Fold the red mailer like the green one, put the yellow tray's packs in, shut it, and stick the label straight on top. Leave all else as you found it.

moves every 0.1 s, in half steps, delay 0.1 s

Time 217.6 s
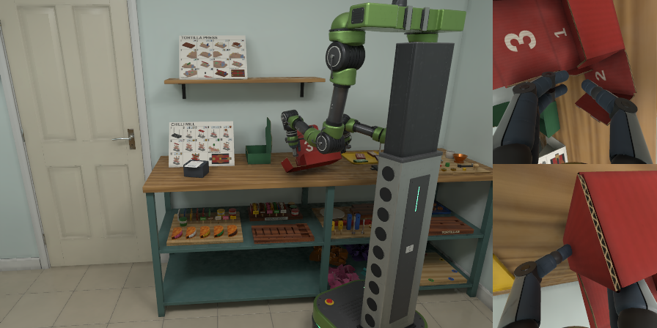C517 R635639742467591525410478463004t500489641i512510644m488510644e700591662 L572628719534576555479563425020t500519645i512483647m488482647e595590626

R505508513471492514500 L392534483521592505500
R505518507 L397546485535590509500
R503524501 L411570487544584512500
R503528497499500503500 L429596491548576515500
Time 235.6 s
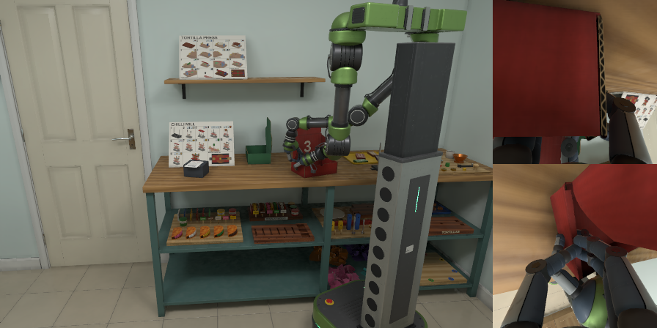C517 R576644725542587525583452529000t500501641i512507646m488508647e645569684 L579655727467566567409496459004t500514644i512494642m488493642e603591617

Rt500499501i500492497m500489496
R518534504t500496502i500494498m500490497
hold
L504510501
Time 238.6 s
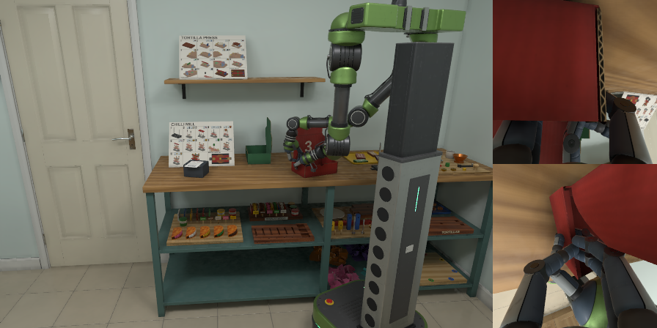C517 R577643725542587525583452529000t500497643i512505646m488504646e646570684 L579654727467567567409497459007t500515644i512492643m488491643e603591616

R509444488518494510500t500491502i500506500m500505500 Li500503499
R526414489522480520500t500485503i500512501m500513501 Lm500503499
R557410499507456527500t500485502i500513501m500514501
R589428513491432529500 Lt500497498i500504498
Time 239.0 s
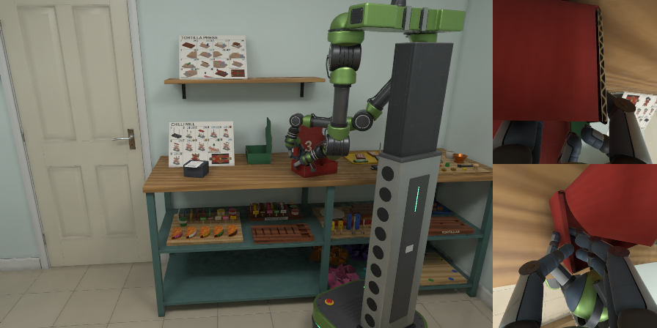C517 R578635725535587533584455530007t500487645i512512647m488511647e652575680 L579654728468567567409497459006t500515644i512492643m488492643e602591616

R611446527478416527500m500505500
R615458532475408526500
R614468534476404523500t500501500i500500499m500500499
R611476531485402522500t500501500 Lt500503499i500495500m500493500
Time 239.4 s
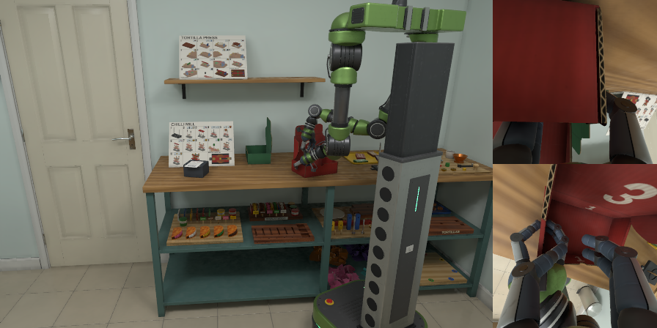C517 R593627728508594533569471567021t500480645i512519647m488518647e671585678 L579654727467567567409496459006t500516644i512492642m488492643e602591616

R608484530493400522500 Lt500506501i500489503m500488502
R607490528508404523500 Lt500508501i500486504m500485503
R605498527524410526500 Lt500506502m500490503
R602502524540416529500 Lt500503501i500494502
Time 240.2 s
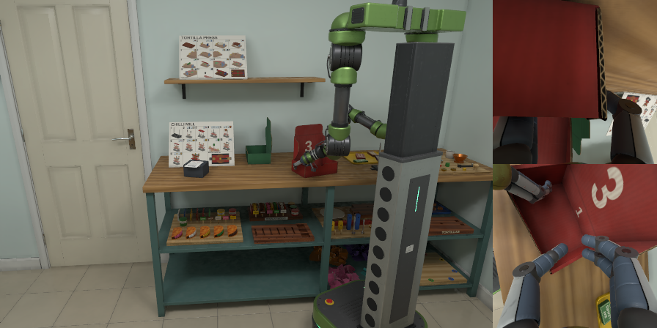C517 R624625738453581536491455589019t500481645i512518646m488518646e697591667 L579653727468568566409497459029t500524645i512478646m488478646e602591616

R611508533562402470500t500484500i500516500m500517500 L506440481469508473500
R617510538555402451500t500476500i500523500m500524500 L505432477469510471500t500496500i500504500m500504500
R623512542547406435500t500481500i500519500m500520500 L506428475466510469500
R628510546534410422500 L501420466469510473500
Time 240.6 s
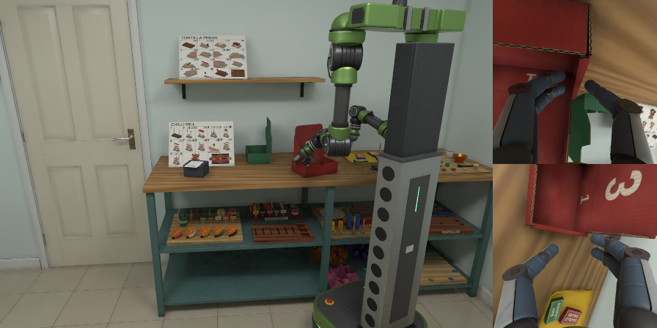C517 R641626744446577534444437554055t500463646i512535647m488535647e701591660 L580645724481581556407504463026t500522645i512479646m488479646e602591614

R632508549522418416500 L492410454475508477500t500496499i500503499m500503499
R634508551505428418500m500502500 L481400441481508483500t500499500i500501500m500501500
R634508551493440424500 L474394431487506488500t500496499i500504499m500503499
R634504551487452433500 L472392425488506491500t500491497i500508498m500507498
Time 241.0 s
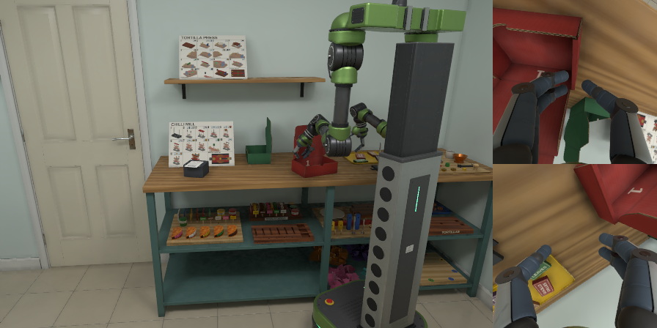C517 R662629751468592524408464514070t500456646i512543646m488543647e700591663 L579631717494589545406510466019t500519645i512482646m488482646e602591613

R636494550491460444500 L471392423491504493500t500500501i500500501m500500501
R638484549497468456500 L475406435492504494500i500497501m500498501
R642476548503476467500 L482436455t500506502
R641472550505490477500 Lt500503501
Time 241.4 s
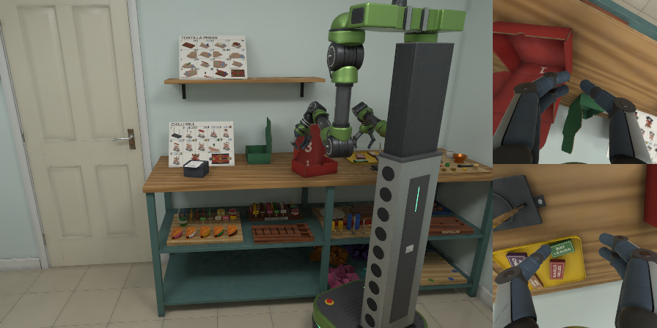C517 R684628759491599515401492494070t500456646i512543646m488544647e698591669 L575615706499591541406513468016t500517645i512484646m488484646e602591609

R639474557505506485500
R630480569502520493500
R621492580499526498500
R609504593497528499500
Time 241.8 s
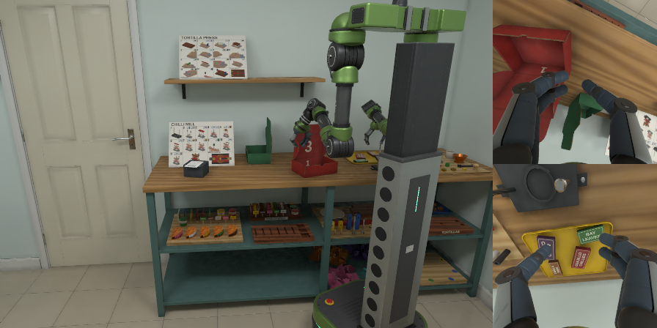C517 R705625768499599516400499496070t500456646i512543646m488544647e699590674 L574613704499592540406513468020t500519646i512482646m488483646e602591608

R599516601497526499500
R591522608496524499500
R587526609496522499500
R573522595496520499500
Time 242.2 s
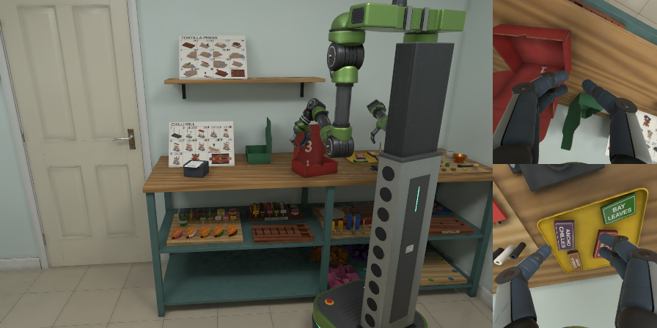C517 R720628784501599513401499510070t500456646i512543646m488544647e701587690 L574613705499592540406513468020t500519646i512482646m488483646e602591609

R547514562
R523506530
hold
hold
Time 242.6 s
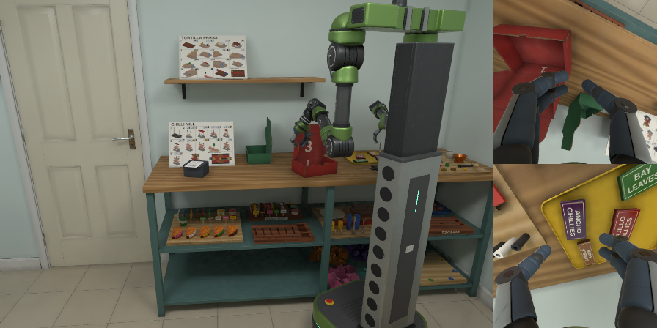C517 R728631794502599511401500517070t500456646i512543646m488544647e704581704 L574613705499592540406513468020t500519646i512482646m488483646e602591608

hold
hold
hold
hold
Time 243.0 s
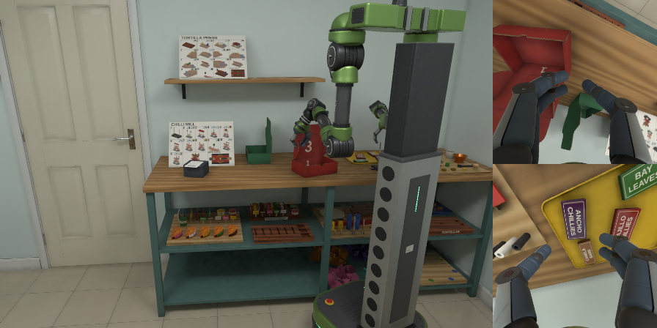C517 R728630794502599512401500517070t500456646i512543646m488544647e704581705 L574613705499592540406513468020t500519646i512482646m488483646e602591608

R499498496
hold
hold
hold
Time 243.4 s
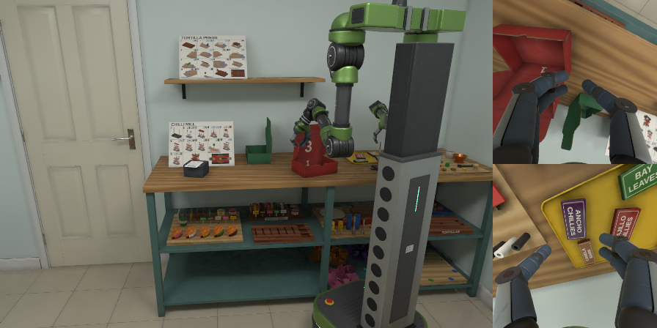C517 R728630794502599512401500517070t500456646i512543646m488544647e704581704 L574613705499592540406513468020t500519646i512482646m488483646e602591608

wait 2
R499506496e498508501 L501508497e499508503
R499522496e498524501 L501524496e501524502
R499542496e498542501 L501542496e501542502
R499554498e499554503 L499556496e501554502
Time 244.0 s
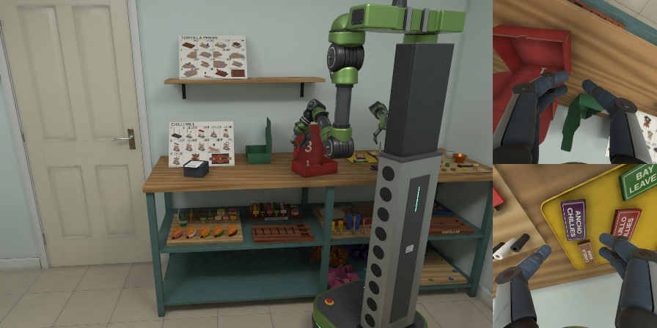C517 R728632794502599512401500517070t500456646i512543646m488544647e704582704 L574615705499592540406513468020t500519646i512482646m488483646e602592608

R499554498e499558503 L499556498e499560504
R499544498e499548503 L499546498e499550504
R499526498
hold
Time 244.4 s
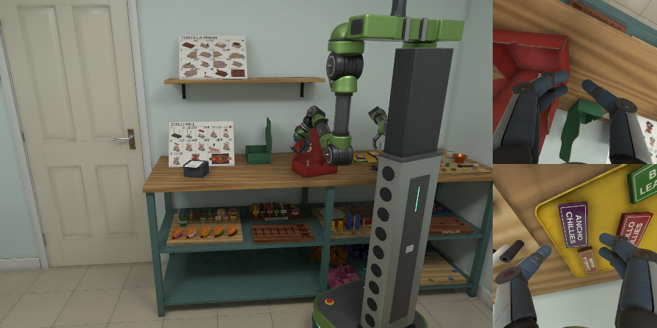C517 R728641794502599512401500517070t500456646i512543646m488544647e704590704 L574623705499592540406513468020t500519646i512482646m488483646e602601608

hold
hold
R499528498
R497556499500498500500
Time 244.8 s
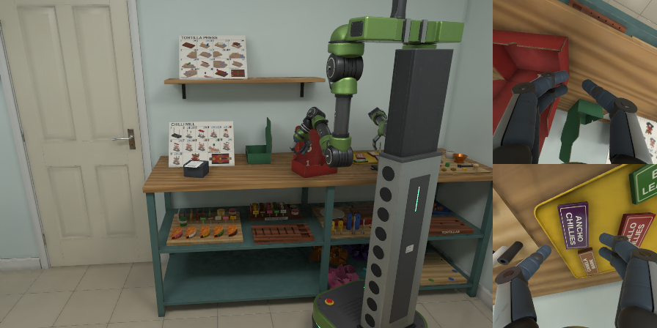C517 R728642794502599512401500517070t500456646i512543646m488544647e704592704 L574624704499592540406513468020t500519646i512482646m488483646e602602608

R496582499
R496586501502498499500 L499500498
R497574499502498499500
R499554498t500504500i500496500m500496500
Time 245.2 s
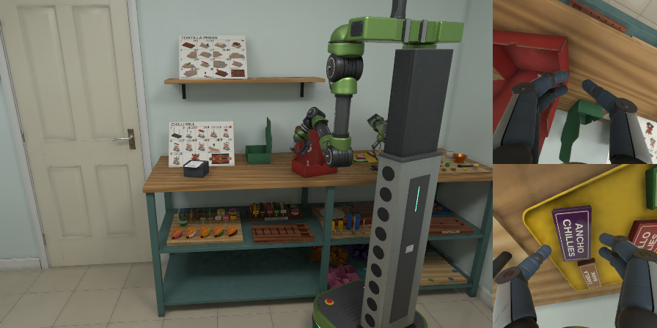C517 R727653794502599511401500516070t500456646i512543646m488544647e704592705 L574624705499592540406513468020t500519646i512482646m488483646e602602608

R499530496t500505500i500495500m500495500
Rt500505500i500495500m500495500
Rt500505500i500495500m500495500
Rt500505500i500495500m500495500
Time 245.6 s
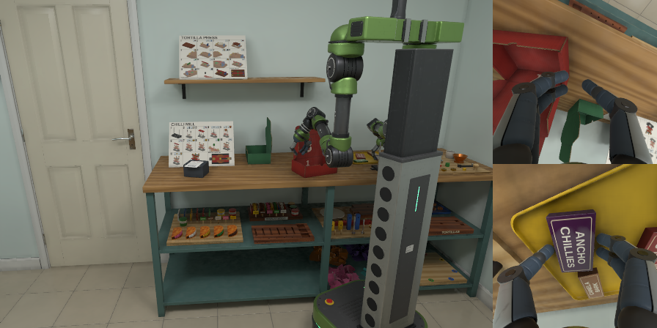C517 R727659794502599512401500516061t500460646i512539646m488539647e704591705 L574624705499592540406513468020t500519646i512482646m488483646e602602608

Rt500505500i500495500m500495500
Rt500505500i500495500m500495500
Rt500502500i500495500m500495500
Rt500501500i500500501m500499500
Rt500504499i500498500m500497499
Rt500508498i500496499m500495499
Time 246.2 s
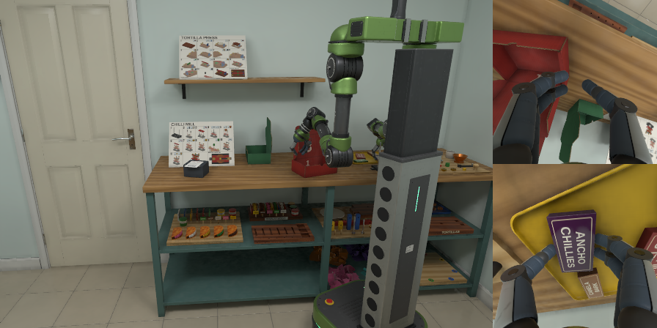C517 R727659794502599512401500516053t500464646i512535647m488534647e704591705 L574624705499592540406513468020t500519646i512482646m488483646e602602608

Rt500510498i500494499m500493499
R499494498i500493499
R499464496i500492499m500492499
R491432493
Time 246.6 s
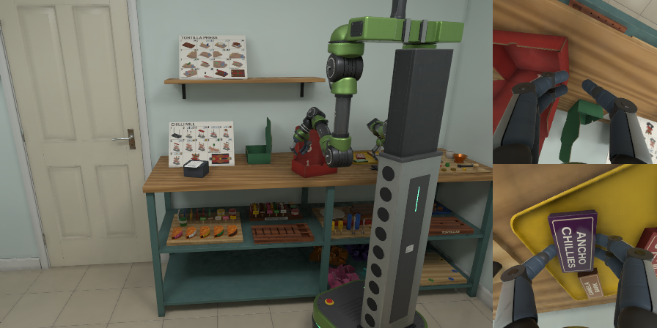C517 R727659794502599512401500516051t500466645i512535646m488535647e704592705 L574624705499592540406513468020t500519646i512482646m488483646e602602608

R464414476500496500500i500493499
R432418456500490500500
R402430437500486500500
R383442425500484500500
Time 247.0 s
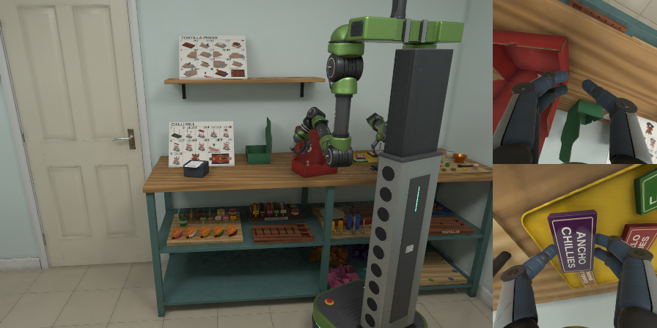C517 R723648792502599512401500514051t500466645i512535646m488534647e702593701 L574624705499592540406513468020t500519646i512482646m488483646e602602608

R372452420500482500500
R370458418500482500500
R371464416498482501500
R370468414498480501500
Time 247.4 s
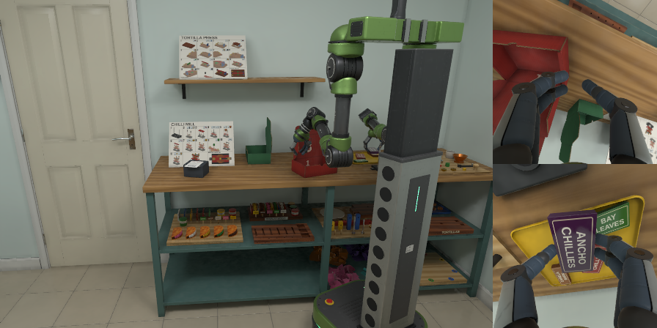C517 R705640781501599513400500505051t500466645i512535646m488534647e697598689 L574624704499592540406513468020t500519646i512482646m488483646e602602608

R372476411498480501500
R369482410501478502500
R370488408503476503500
R372494407508472504500
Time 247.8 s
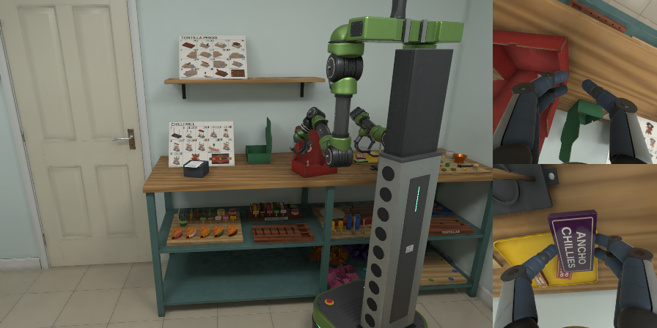C517 R685636767500599513400501494051t500466645i512535646m488534647e694600680 L574624705499592540406513468020t500519646i512482646m488483646e602602608

R373496404512470504500
R375498404514468504500
R376500401517470505500
R376500401519472506500
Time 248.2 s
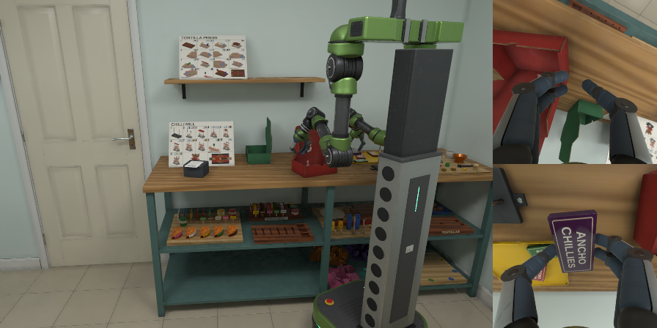C517 R665635753497598518402500480051t500466645i512535646m488534647e695602670 L574624704499592540406513468020t500519646i512482646m488483646e602602608

R372502407524476509500
R365502418527482512500
R360502428531486515500
R356502434533490516500
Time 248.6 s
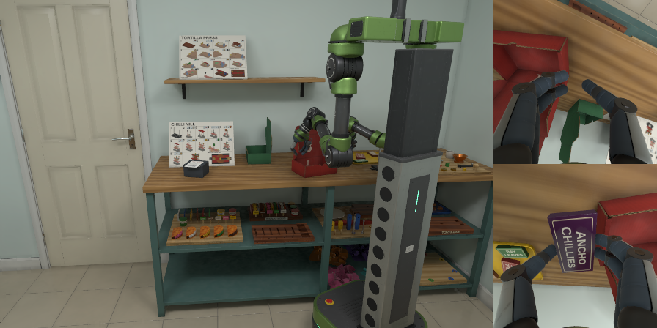C517 R645635739491595529406501467051t500466645i512535646m488534647e698602663 L574624704499592540406513468020t500519646i512482646m488483646e602602608

R355502436534492518500
R360500439531492517500
R397500453522494514500
hold
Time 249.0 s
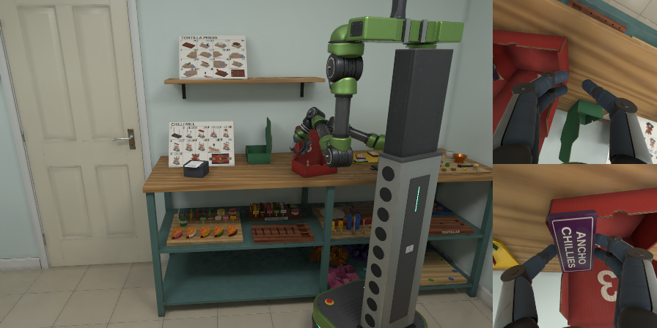C517 R623635730482588544407500462051t500466645i512535646m488534647e694602664 L574624704499592540406513468020t500519646i512482646m488483646e602602608

hold
hold
hold
hold
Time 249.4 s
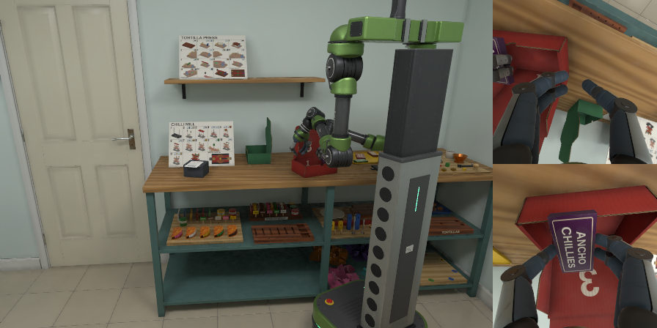C517 R615635726478585548408499461051t500466645i512535646m488534647e692602664 L574624704499592540406513468020t500519646i512482646m488483646e602602608

hold
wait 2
R504498499
hold
hold
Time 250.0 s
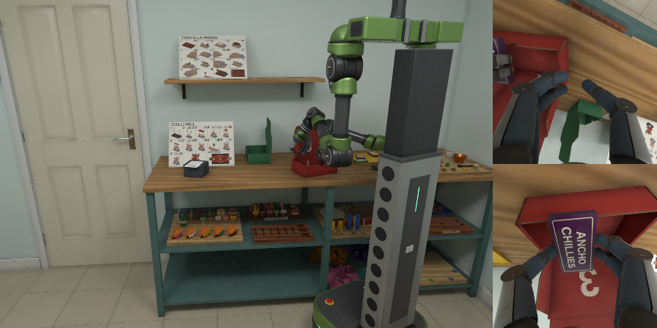C517 R616635726478585548408499461051t500466645i512535646m488534647e692602664 L574624704499592540406513468020t500519646i512482646m488483646e602602608

hold
hold
R478502510488498496500
R454506520475496494500
R433508532464494494500
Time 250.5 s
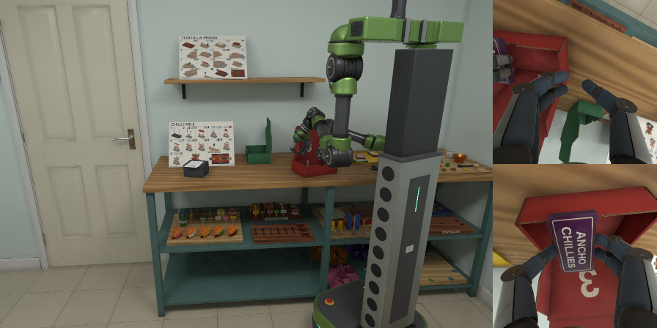C517 R615636727479586546408498460051t500466645i512535646m488534647e691602664 L574624704499592540406513468020t500519646i512482646m488483646e602602608

R423508535459490493500
R423510535460490495500
R427516534459492493500
R440540527463500490500
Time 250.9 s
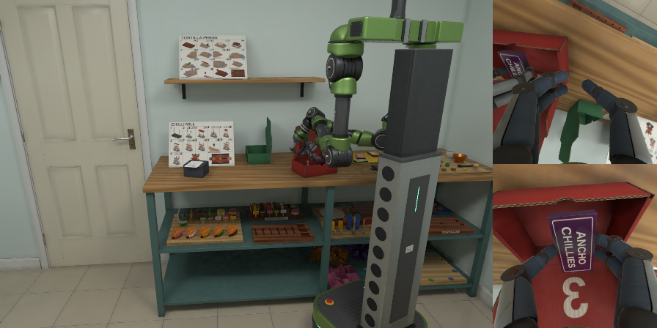C517 R603638732481595526410493457051t500466645i512535646m488534647e677598672 L574624705499592540406513468020t500519646i512482646m488483646e602602608

R456568520467508484500
R476590510476508487500
R491598503487506492500
R500584500
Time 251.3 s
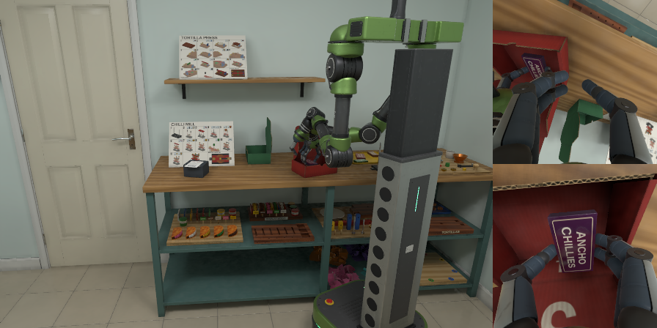C517 R596648735488599510408493461051t500466645i512535646m488534647e663592681 L574624704499592540406513468020t500519646i512482646m488483646e602602608

R504564499t500506499i500495499m500494499
R504536499t500502500i500498500m500498500
Rt500499500i500501500m500501500
Rt500498500i500502500m500502500
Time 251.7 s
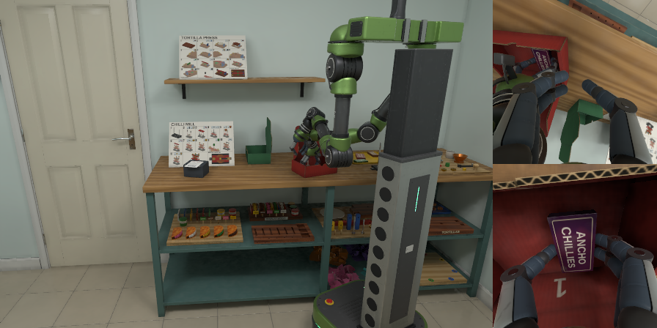C517 R596658735489599508408493461052t500465645i512535646m488535647e661591682 L574624704499592540406513468020t500519646i512482646m488483646e602602608

Rt500497500i500504500m500504500
hold
hold
Rt500498500i500500499m500501500
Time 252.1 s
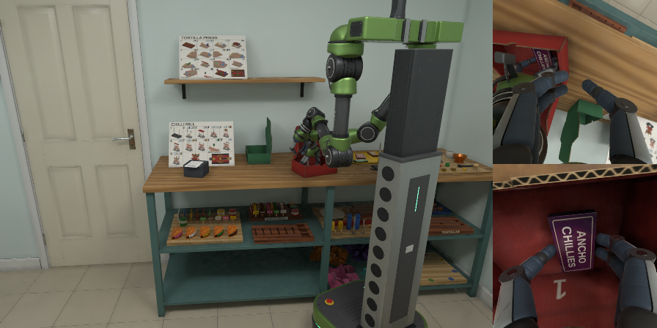C517 R596659735489599508408493461058t500463645i512538646m488538647e661591682 L574624704499592540406513468020t500519646i512482646m488483646e602602608

Rt500498500i500499500
Rt500498500
Rt500498500
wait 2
R503464497
R506426494503498501500
R519392483510490511500
R544384474519482519500i500501500
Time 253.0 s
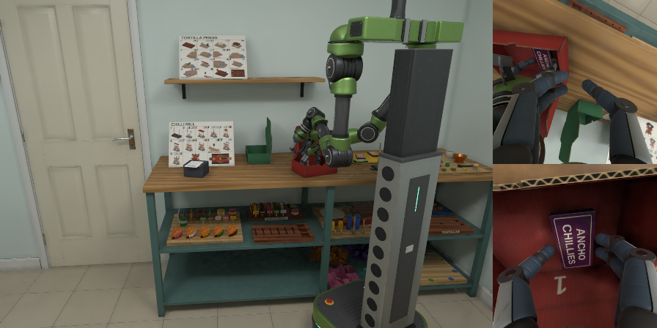C517 R596655735489599509408493461060t500461645i512538646m488538647e662591682 L574624704499592540406513468020t500519646i512482646m488483646e602602608

R582406480520484516500
R618436497520492508500 L503498497500500500500
R641464514515500499500
R650480524510506492500
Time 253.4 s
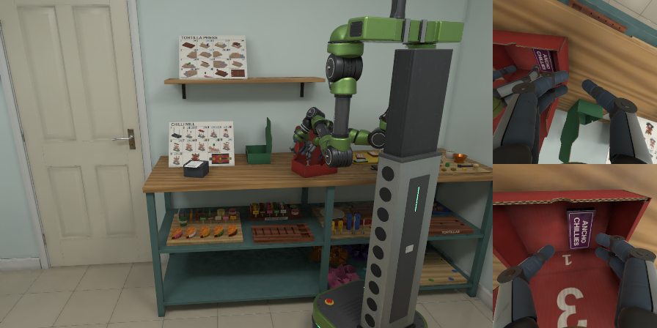C517 R605639732480597517412490454060t500461645i512538646m488538647e676598674 L574624704499592540406513468020t500519646i512482646m488483646e602602608

R653486527507510489500
R653488527504512488500
R653488531502514489500
R649490539500516489500t500496501i500504501m500504500
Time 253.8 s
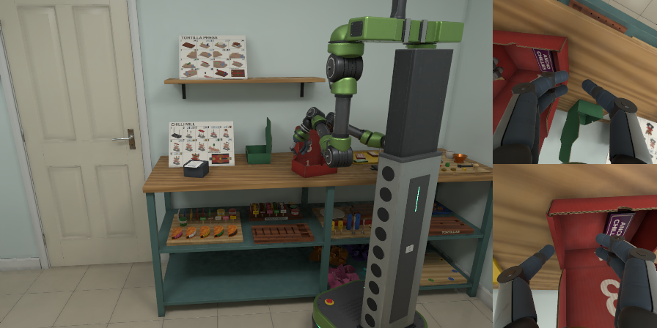C517 R628637737484596522410495457060t500461645i512538646m488538647e690601669 L574624704499592540406513468020t500519646i512482646m488483646e602602608

R639494557497520491500t500494501i500506501m500505500
R627500578495522493500t500495500i500505500m500505500
R612504601494526494500
R602508615492530494500
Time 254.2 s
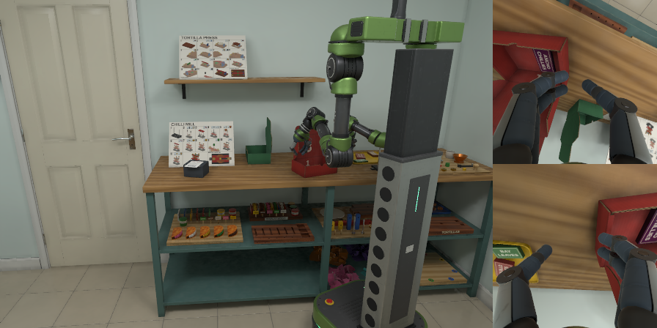C517 R650636745491597522406499465069t500456646i512543647m488542647e696602666 L574624704499592540406513468020t500519646i512482646m488483646e602602608

R595508621492532496500 L500500500
R592508625492534496500
R592508625495532498500
R592508625497532499500
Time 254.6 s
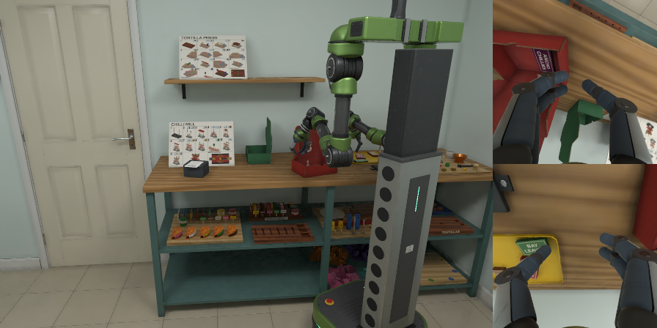C517 R666637763496598518402499481071t500455645i512544647m488544647e692601676 L574624705499592540406513468020t500519646i512482646m488483646e602602608

R592508625499532498500
R592508625499534498500
R592508625497534499500
R592508625496534499500
